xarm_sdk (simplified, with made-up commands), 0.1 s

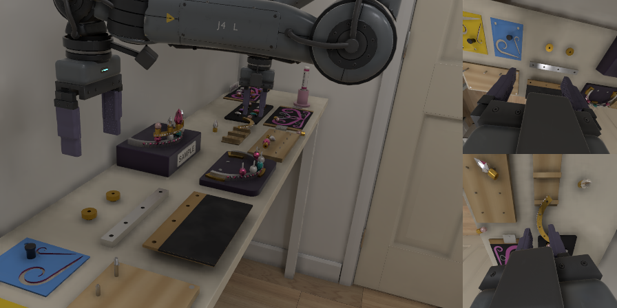R 346 -382 872, 0 8 -100, 98 17 2, 35. L 426 269 991, 0 0 -100, 0 -100 0, 94. Base. Camera 29 817 1247, 27 -88 -38, -94 -33 8
right.set_servo_cartesian([346.2, -382.2, 871.8, 179.0, -4.5, 100.1])
right.set_gripper_position(314)
left.set_servo_cartesian([426.1, 269.2, 991.2, -180.0, 0.0, 0.0])
left.set_gripper_position(850)
base.move(0.0, 0.0, 0.0)

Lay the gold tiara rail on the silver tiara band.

right.set_servo_cartesian([346.2, -382.2, 868.3, 179.0, -4.5, 100.2])
left.set_servo_cartesian([426.2, 269.1, 991.2, -180.0, 0.0, 0.0])
